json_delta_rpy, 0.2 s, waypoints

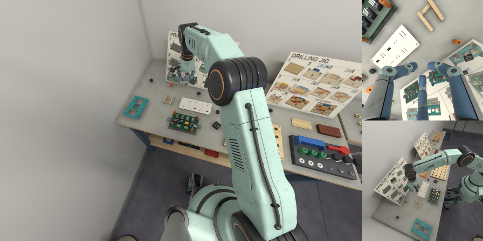R 559 349 137, 0 1 -100, 94 33 0, 26, tips 0 -21 146, 18 10 146, -19 11 147. Base. Camera 32 228 669, 44 13 -89, 28 -96 0

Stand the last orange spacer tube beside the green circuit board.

{"arm": {"position": {"x": 0.0, "y": 0.1, "z": 0.0}, "rotation": {"roll": 0.1, "pitch": -0.1, "yaw": 0.1}, "thumb": {"thumb_x": 0.0, "thumb_y": -0.1, "thumb_z": 0.0}, "index": {"index_x": -0.7, "index_y": -0.5, "index_z": -0.1}, "middle": {"middle_x": -0.3, "middle_y": 0.3, "middle_z": 0.5}}, "base": {"forward": 2.1, "left": 4.8, "turn_left": 0.0}}
